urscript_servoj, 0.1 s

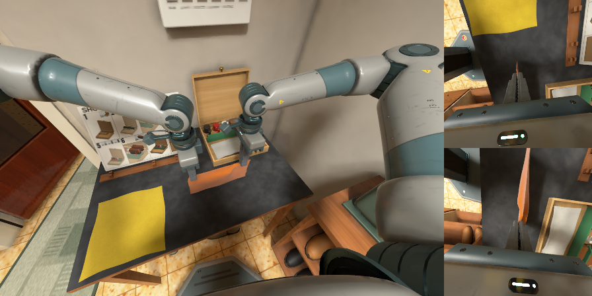R joints 106 41 -106 128 -84 78 -13, 471 -169 142, 0 1 -100, 99 13 0, 2. L joints 110 18 -109 123 100 -69 18, 445 26 142, 0 0 -100, 99 13 0, 3. Torso joints 607. Head -11 46. Camera 134 -17 593, 68 -14 -72, -20 -98 0
servoj([1.8484, 0.7125, -1.8534, 2.2326, -1.4655, 1.3599, -0.2187]) # right
rq_move(250) # right
servoj([1.9224, 0.3188, -1.9042, 2.1527, 1.7424, -1.2120, 0.3077]) # left
rq_move(250) # left
set_torso([0.607])
set_head([-0.2006, 0.7995])

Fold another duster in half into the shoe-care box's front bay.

servoj([1.8602, 0.7896, -1.8719, 2.1927, -1.4607, 1.3795, -0.3402]) # right
rq_move(255) # right
servoj([1.9085, 0.2392, -1.8864, 2.0480, 1.7666, -1.2232, 0.2837]) # left
rq_move(255) # left
set_head([-0.2018, 0.7991])
